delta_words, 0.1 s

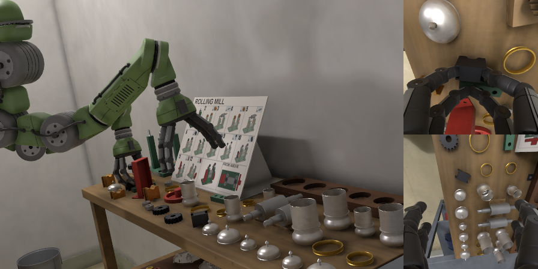R -65 246 1220, 20 98 -5, 84 -14 52, 126, tips 18 -74 147, 18 74 147, -18 74 147, -18 -74 147. L -305 400 1709, 6 97 -22, 83 8 56, 25, tips 19 20 145, 18 -21 145, -18 -6 146, -18 4 147. Base. Camera 430, -3 16 99, 98 17 0

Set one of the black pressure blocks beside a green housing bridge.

R right 0 tipaway 0i500500500m500500500r500500500 L right 0 tipaway 0 open 2t500502499i500499499m500499499r500502499 B500500500
